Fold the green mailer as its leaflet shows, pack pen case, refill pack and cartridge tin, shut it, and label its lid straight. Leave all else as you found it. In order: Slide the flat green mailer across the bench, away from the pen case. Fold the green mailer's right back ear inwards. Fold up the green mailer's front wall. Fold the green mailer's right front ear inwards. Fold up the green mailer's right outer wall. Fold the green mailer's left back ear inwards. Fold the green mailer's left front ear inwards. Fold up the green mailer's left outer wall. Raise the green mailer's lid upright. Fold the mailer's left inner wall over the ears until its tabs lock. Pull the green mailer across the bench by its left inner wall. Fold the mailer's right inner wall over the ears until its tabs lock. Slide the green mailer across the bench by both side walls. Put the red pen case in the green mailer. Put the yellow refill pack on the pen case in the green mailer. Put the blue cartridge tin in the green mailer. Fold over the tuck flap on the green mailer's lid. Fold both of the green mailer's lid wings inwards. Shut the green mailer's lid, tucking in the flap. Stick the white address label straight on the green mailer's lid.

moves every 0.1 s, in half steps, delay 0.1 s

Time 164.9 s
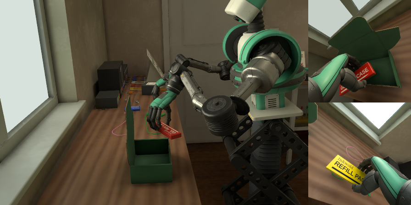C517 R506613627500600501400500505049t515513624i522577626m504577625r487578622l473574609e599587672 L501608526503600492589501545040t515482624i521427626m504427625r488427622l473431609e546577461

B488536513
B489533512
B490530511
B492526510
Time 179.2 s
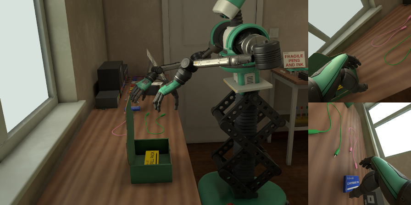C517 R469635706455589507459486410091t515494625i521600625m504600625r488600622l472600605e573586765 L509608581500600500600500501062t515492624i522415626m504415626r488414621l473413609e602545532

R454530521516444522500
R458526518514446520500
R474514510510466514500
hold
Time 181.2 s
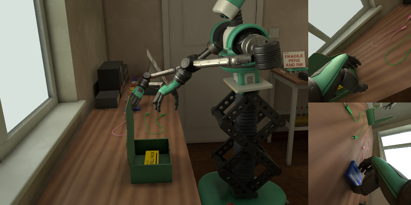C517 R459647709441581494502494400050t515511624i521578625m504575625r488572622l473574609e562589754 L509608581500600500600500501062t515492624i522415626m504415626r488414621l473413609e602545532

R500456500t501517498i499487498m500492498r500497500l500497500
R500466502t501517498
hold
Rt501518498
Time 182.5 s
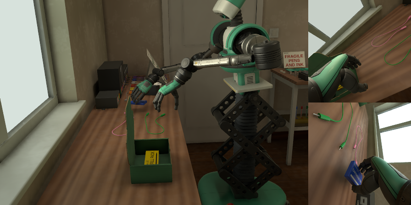C517 R470635706444581519460494408050t515511625i521577625m504574625r488569622l473571609e575589764 L509608581500600500600500501062t515492624i522415626m504415626r488414621l473413609e602545532

R540476486500554500500
R540474486502554500500
R540476484502554498500
R540476484500554498500
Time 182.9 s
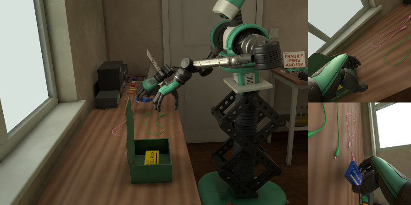C517 R479629703455581538428493431050t515511625i521577625m504574625r488569622l473571609e580599757 L509608581500600500600500501062t515492624i522415626m504415626r488414621l473413609e602545532

R540476484502554498500
R540478484502554498500
R540476482502554498500
R540476482502554498500
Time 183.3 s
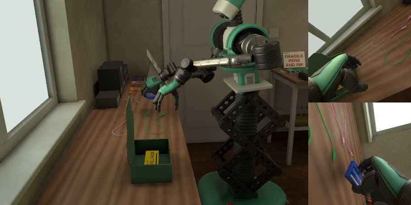C517 R488624700474581552407493464050t515511625i521577625m504574625r488569622l473571609e580607743 L509608581500600500600500501062t515492624i522415626m504415626r488414621l473413609e602545532

R540478484502552498500
R528486488502536496500
hold
R502500498t500518497
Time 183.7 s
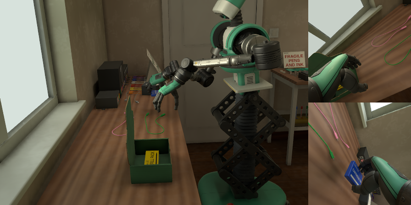C517 R497619697494581559400493499050t515511625i521577625m504574625r488569622l473571609e576610730 L509608581500600500600500501062t515492624i522415626m504415626r488414621l473413609e602545532

hold
hold
R500500498500500500500 B500502500
B500506500
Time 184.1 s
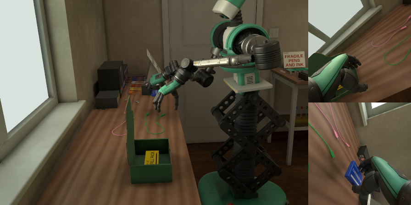C517 R497619697495581559400494499050t514511624i521577625m504574625r488569622l473571609e576610730 L509608581500600500600500501062t515492624i522415626m504415626r488414621l473413609e602545532

B500512500
R500498498 B500518500
B500524500
B500528500
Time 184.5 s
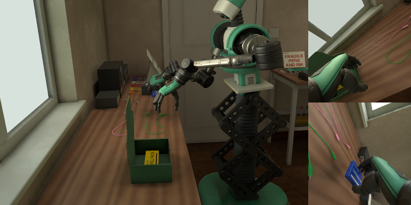C517 R497619693495581559400494499050t514511624i521577625m504574625r488569622l473571609e576610725 L509607577500600500600500501062t515492624i522415626m504415626r488414621l473413609e602545527

B500533500
B500537500
B500541500
B500545501
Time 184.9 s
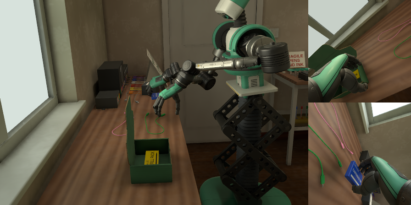C517 R497619679495581559400494499050t514511624i521577625m504574625r488569622l473571609e576610711 L509608562500600500600500501062t515492624i522415626m504415626r488414621l473413609e602545513

B500549501
B500551500
B500553500
B500556500
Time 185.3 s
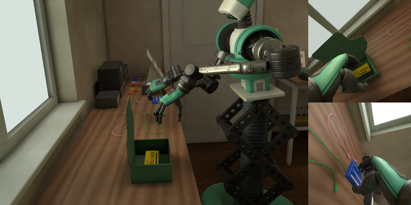C517 R497619657495581559400494499050t514511624i521577625m504574625r488569622l473571609e576610690 L510608541500600500600500501062t515492624i522415626m504415626r488414621l473413609e603545492

B500557500
B500558500
B500558501
B500559500
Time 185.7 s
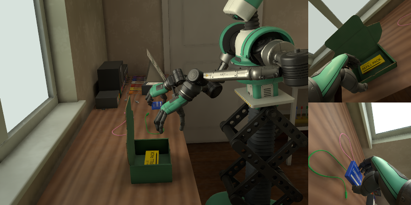C517 R497619632494581559400494499050t514511624i521577625m504574625r488569622l473571609e576610665 L510608516500600500600500501062t515492624i522415626m504415626r488414621l473413609e603545467

B500558500
B500556500
B500554501
B500553500
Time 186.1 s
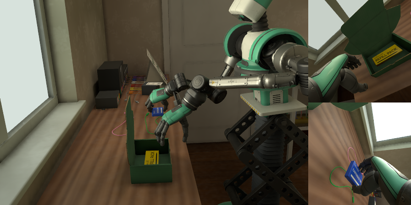C517 R498619606494581559400494499050t514511624i521577625m504574625r488569622l473571609e576610639 L510608490500600500600500501062t515492624i522415626m504415626r488414621l473413609e603545441

B500550500
B500547500
B500543501
B500539500
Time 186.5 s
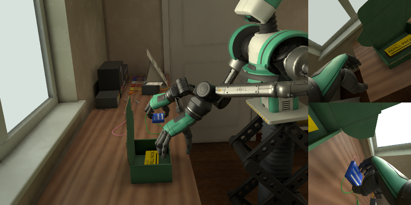C517 R498619584494581559400494499050t514511624i521577625m504574625r488569622l473571609e577610617 L511608468500600500600500501062t515492624i522415626m504415626r488414621l473413609e604545419

R500500502 B500535500
B500530500
B500525500
B500520500
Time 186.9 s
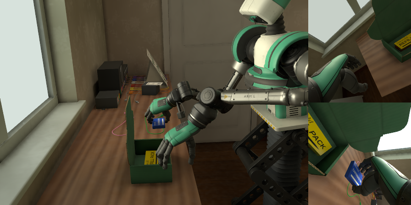C517 R498619568494581559400494499050t514511624i521577625m504574625r488569622l473571609e577610601 L511608452500600500600500502062t515492624i522415626m504415626r488414621l473413609e604545404

B500515500
B500509500
B500504500
hold
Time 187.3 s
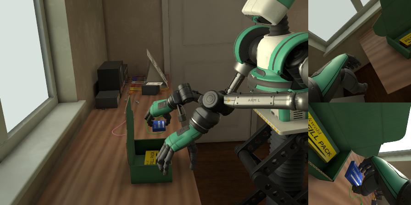C517 R498619561494581559400494499050t514511624i521577625m504574625r488569622l473571609e577610595 L511608445500600500600500502062t515492624i522415626m504415626r488414621l473413609e604545397

hold
hold
hold
Rt502518498i500488498
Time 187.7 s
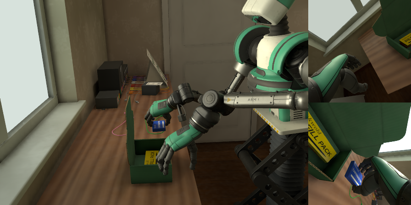C517 R498619562494581559400494499050t514511624i521577625m504574625r488569622l473571609e577610594 L511608446500600500600500502062t515492624i522415626m504415626r488414621l473413609e604545397

hold
hold
R491502456
R479504410
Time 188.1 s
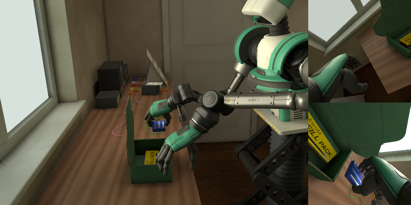C517 R498619562494581559400494499050t515511624i521577625m504574625r488569622l473571609e577610594 L511608446500600500600500502062t515492624i522415626m504415626r488414621l473413609e604545397

R476504388500502500500
R476506388
R478512392e459470423
R480524400498500500500e451460443
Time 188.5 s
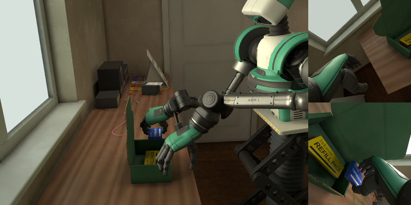C517 R493620540495580559400494500050t515511624i521577625m504574625r488569622l473571609e569607576 L511608445500600500600500502062t515492624i522415626m504415626r488414621l473413609e604545397

R485554430e458464471
R491578460e474476494
R496564484498500500500e486488504
R500538498e492496506
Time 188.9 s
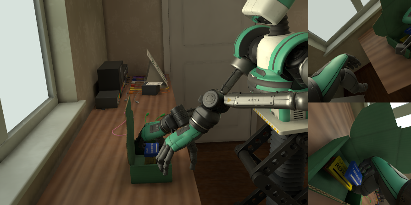C517 R490631524495580559400494500050t515511624i521577625m504574625r488569622l473571609e561600568 L511608445500600500600500502062t515492624i522415626m504415626r488414621l473413609e604545397

R502524502e496498508
R500520502e496498506
R500512500e498498504
hold
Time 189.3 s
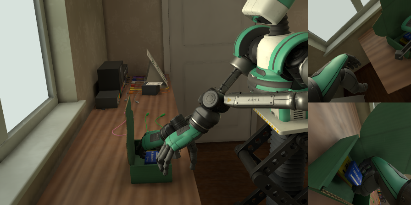C517 R490638524495581559400494501050t515511624i521577625m504574625r488569622l473571609e559599569 L511608446500600500600500502062t515492624i522415626m504415626r488414621l473413609e604545397

hold
hold
Rt500509499i500494499m500496499 L481478544500500504500t500494500i499504500m500505500r500505500l500505500
Rt499500500i500499500m500499500 L463454587500500508500
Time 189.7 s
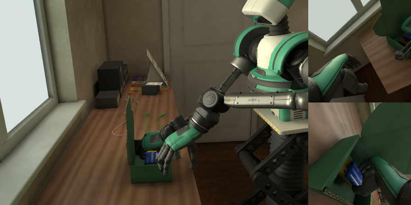C517 R490638524495581559400494500050t515511624i521577625m504574625r488569622l473571609e559598569 L511608446500600500600500502062t515492624i522415626m504415626r488414621l473413609e604545397

Rt500499500i500501500m500501500r500501500l500501500 L452444603500502510500i500504500m500505500r500505500l500505500
R500494502t500499500i500502500m500502500r500502500l500502500 L452446603500502512500t500497500i500504500m500504500r500504500
R502454506498494500500t500499500i500502500m500503500r500503500l500503500e480486528 L454446603500500512500t500496500i500502500m500502500
R504418514494486498500t500498500i500503500m500504500r500504500l500504500e471482554 L456444603500500512500t500499500i500502500
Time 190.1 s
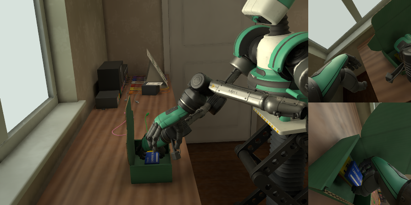C517 R490638524495581559400494500053t515509624i521579625m504575625r488570622l473572609e559599569 L502597466493600500600507501050t515486624i521420626m504421626r488420621l473419609e586557401

R508428530486470494500t500493500i500508500m500512500r500512500l500513500e489496584 L456446603500502510500t500497499i500503499m500502499e397524566
R511458544478456492500t500492500i500510500m500514500r500518500l500516499e516512610 L456448603500502510500t500501500i500501500m500501500
R513476550476448494500t500496500i500508500e536518619 L456446603500502512500t500501500
R513486552476446494500r500509499 L456446603500502512500
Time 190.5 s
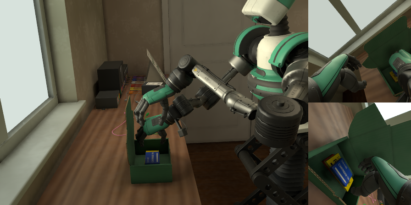C517 R491625529487587548402497480068t515503624i521587625m504586625r488582622l473585610e557598587 L491585488485599500599515500045t515483624i521423625m504423625r488422621l473419609e563563416

R513492550476448492500m500501500 L454448601500500512500
R513494548476448492500 L450454599500500510500
R513498550476448492500 L439478585500502510500
R511500550476448492500 L433502565500502508500e467490566
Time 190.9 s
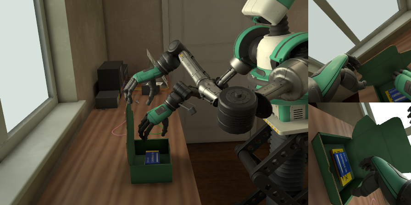C517 R494623539478594525418495444073t515502624i521590625m504591625r488591621l473590609e567597611 L481574510478597500597522500047t515484624i521422626m504423626r488422621l473419609e546562436

R509500548476448492500 L455510535
R509500548474446492500
R509502548474448492500 L498500496502500502500
R505502550474448492500
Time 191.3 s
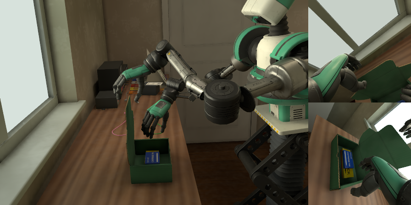C517 R497624548479598499446488417073t515502624i521590625m504591625r488591621l473590608e576588630 L471575520475597499597525499047t515484624i521422626m504423626r488422621l473419609e542560445

R503504552476448490500
R499508550476450492500
R489522544476454492500
R481532536480460494500
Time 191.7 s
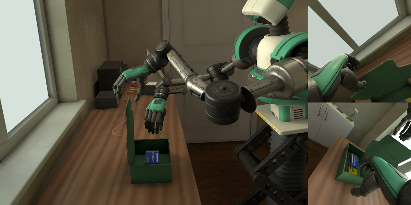C517 R498625558490597476479474406073t515502624i521590625m504591625r488591621l473590608e577584635 L471575519474597500597526499047t515484624i521422626m504423626r488422621l473419609e542561445

R486522520488476496500
hold
hold
hold
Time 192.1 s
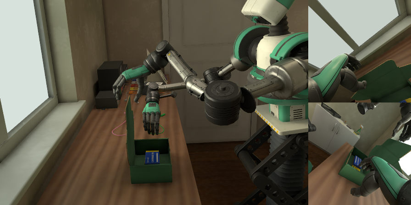C517 R496629563499594465496465406073t515502624i521590625m504591625r488591621l473590608e572587629 L471575519474597500597526499047t515484624i521422626m504423626r488422621l473419609e542561445

hold
R502512504 L500510502t500497500i500504500m500504500r500502500l500503500
R502524508 L502522502500500502500t500495500i500506500m500506500r500505500l500505500
R502524506 L502538502i500506500m500506500l500505500
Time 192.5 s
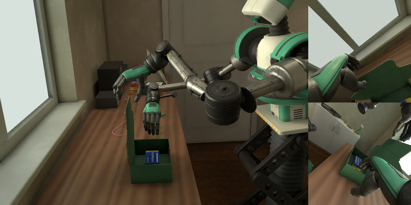C517 R496630563499594466496466406073t515502624i521590625m504591625r488591621l473590608e572587629 L471575519474597500597526499046t515484624i521423626m504423626r488422621l473420609e542561445

R502518500 L502546500t500496500i500506500m500506500r500505500l500505500
R500516498 L502534500t500496500i500506500m500506500r500505500l500505500
R500514500 Lt500496500i500506500m500506500r500505500l500505500
Lt500496500i500507500m500506500r500505500l500505500
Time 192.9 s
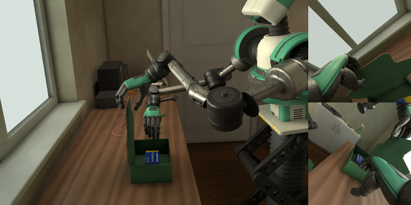C517 R496634564499594465496465406074t515502624i521591625m504592625r488591621l473590608e573589628 L471584520473596500596527499032t515478624i521431626m504432626r488428621l473427609e544565444

Lt500496500i500507500m500506500r500504500l500505500
Rm500497501 Lt500496500i500507500m500506500r500505500l500505500
Lt500495500i500507499m500506499r500504500l500505500
Lt500495500i500507499m500506499r500504500l500505500
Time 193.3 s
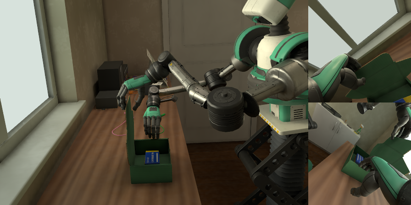C517 R496635564498593465496465407075t515502624i521591625m504593625r488591621l473590608e573589628 L472584520473596500596527499019t515474624i521439626m504439626r488434621l472433609e544565444

Ri500499500m500496501 Lt500495500i500506500m500506500r500505500l500505500
Lt500495500i500505500m500505500l500505500
Lt500495500i500505500m500505500r500505500l500505500
Rm500495501 Lt500495500r500505500l500505500
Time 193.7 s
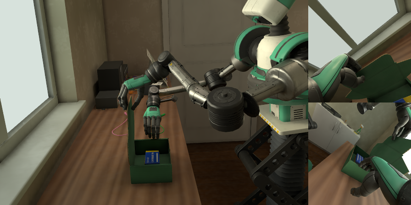C517 R496635564498593464496464407074t515502624i521591625m504592625r488591621l473590608e573589628 L472584520473596500596527499006t515468624i521446626m504446626r488440621l472440609e544565444

Lt500495500r500505500l500505500
Ri499499500 L504502498500500508500t500496499i500503499r500506500l500506500
Rm500495501 L516508498500498528500t501483494i499511496m500505498r500509500l500507500
L528514498501498546500t503471486i498517492m501509495l501504499e525526466
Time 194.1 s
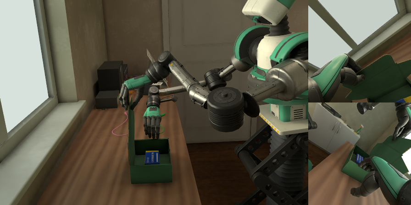C517 R496635564498593464496464407074t515502624i521591625m504592625r488591621l473590608e573589628 L472584520471596500596529499001t515464625i521449626m504449626r488446622l472446609e544566443

Ri500499500m500494501 L532520498501500554500t505465482i498520490m501510494r501505498l502504499e529530466
L528526498501500554500i498518491m501508495r501506497l502504499e530536474
Ri501500500m500494501 L524534498501498554500i497518491l502504499e528542484
R500512500 L520542498501498554500t504467483l502505498e526544490
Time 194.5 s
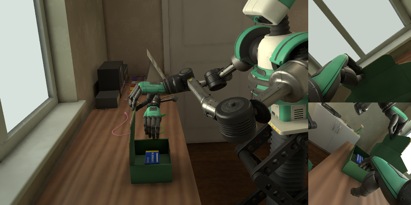C517 R496634564498593464496464407073t515502624i520590625m504591625r488591621l473590608e573589627 L477585520438578500578562499000t515463624i521451625m505450625r487450622l472447610e550571437

L514548496501498552500m500509495e524544500
R500512500504498498500m501494501 L508552496503498552500e520542510
L504552498503498554500e514540520
Rm501493501 L500552498501498554500r502507497l501501500e508538530
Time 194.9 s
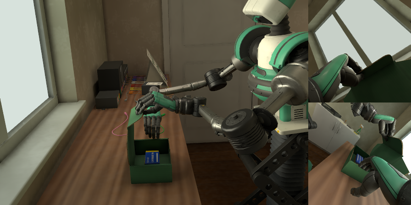C517 R496635564498593464496464407073t515502624i521590625m503592625r488591621l473590608e573589627 L481590520412547500547588499000t515462624i521451625m505450625r487450622l472450609e554580436

L496552496501498554500e503536540
L494544498501500544500
L494528498500500524500
hold
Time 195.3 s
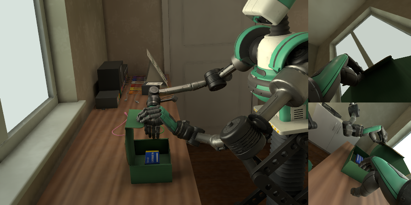C517 R496634564498593464497464407073t515502624i521590625m504591626r488591621l473590608e573589627 L481597520400509500509600500000t515463624i521451625m504450625r488450622l473451609e555587444

hold
L510516498500500494500t503471486i498516492m500507496r501505497l500501500
Rm501493500 L520524498t501487496i499507498m500503499r500502499
L514534498500500492500t500501500i499500500m500501500r500499500l500499500
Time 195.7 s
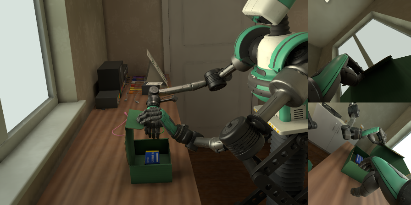C517 R496634564498593464497464407073t515502624i521590625m504591626r488591621l473590608e573589627 L482598520400506500506600499000t515463624i521450625m504449625r488450622l473451609e555588445

R500512500 L502540498500500490500t500501500i499500500m501500500l500498500
L492542498500500488500t500501499i500501499m500501498r501500499l500497500
L488540498502498488500t500499499i501500499m500502497r501500499l500497500
L484536500500498488500t500500499i500500498m500502497r501498499l500495500
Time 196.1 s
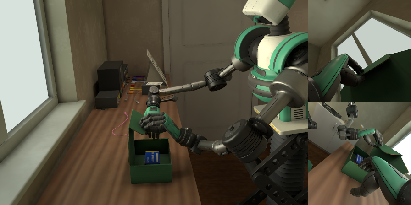C517 R496634564498593464496464407073t515502624i521590625m504590625r488591621l473590608e573589627 L484604520400510500510600499011t515469625i521444627m504441628r487446623l473450609e557590445

L482530500500500488500t500505499i500490498m500496497r500487499l500486500
L478520500500500490500t500512500i500485498m500486499r500483499l499483500
Rm501495501 L478514500500500492500t500516500i500478498m500486498r500481499l500481500
L478510500500500492500t500517500i500482500m500479497r500483500l498480500
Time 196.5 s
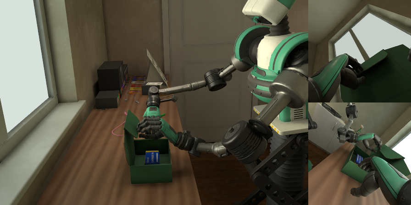C517 R496634564498593464497464407073t515502624i521590625m504590625r488591621l473590608e573589627 L481610520401516500516599500024t515473624i521436625m504434625r488435622l473436609e557591447

L480508500500500494500i500487501m501481497r500487500l501486500
L486506500500500496500t500506500i500495501m501485498
Li499499501m500498502r500496500l501496500
Lm499506503r500499500
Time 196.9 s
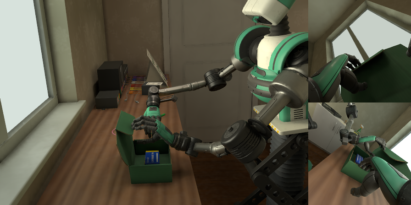C517 R496634564498593464496464407073t515502624i521590625m504591625r488591621l473590608e573589627 L477611520402520500520598500061t515489624i521416625m505410622r488417622l473417609e557591447

hold
Rm500494500 L502498498m500505501e496494498
L532490498500502504500i500502500e502494486
L562478497e510496472
